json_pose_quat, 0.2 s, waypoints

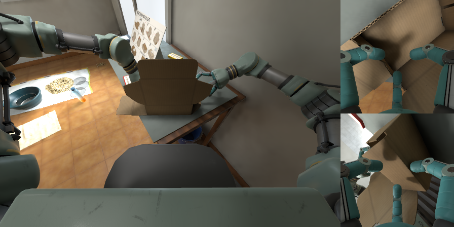R 527 -132 110, -8 85 -51, -91 -28 -31, 53, tips 0 -35 136, 28 17 137, -30 17 136. L 517 87 91, -1 -41 -91, -3 -91 41, 47, tips 0 32 132, 27 -16 133, -28 -16 132. Base. Head 0 54. Camera 98 -1 496, 59 0 -81, 0 -100 0
{"right": {"position": [0.527, -0.132, 0.110], "rotation": [0.393, -0.741, 0.455, 0.298], "gripper": 0.053, "thumb": [0.000, -0.035, 0.136], "index": [0.028, 0.017, 0.137], "middle": [-0.030, 0.017, 0.136]}, "left": {"position": [0.517, 0.087, 0.091], "rotation": [0.212, 0.977, -0.016, 0.000], "gripper": 0.047, "thumb": [0.000, 0.032, 0.132], "index": [0.027, -0.016, 0.133], "middle": [-0.028, -0.016, 0.132]}, "base": [0.000, 0.000, 0.000], "head": [-0.003, 0.937]}

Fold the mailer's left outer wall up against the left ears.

{"right": {"position": [0.527, -0.109, 0.111], "rotation": [0.367, -0.748, 0.466, 0.297], "gripper": 0.052, "index": [0.028, 0.016, 0.136], "middle": [-0.030, 0.018, 0.136]}, "left": {"position": [0.517, 0.086, 0.086], "rotation": [0.216, 0.976, -0.015, -0.003], "gripper": 0.049, "index": [0.026, -0.018, 0.133], "middle": [-0.029, -0.018, 0.133]}, "base": [0.000, 0.000, -0.001], "head": [-0.006, 0.936]}
